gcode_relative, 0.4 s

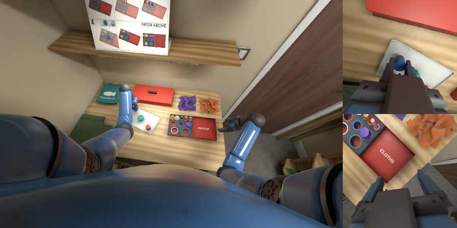R 480 -309 128, 25 35 -91, 82 -57 0, 94. L 573 383 59, 0 0 -100, 0 -100 0, 31. Base. Camera 97 9 856, 50 7 -86, 14 -99 0

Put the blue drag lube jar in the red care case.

T2 G91 G1 X-8.3 Y-46.3 Z31.7 A0.0 B0.0 C0.0 S26.9
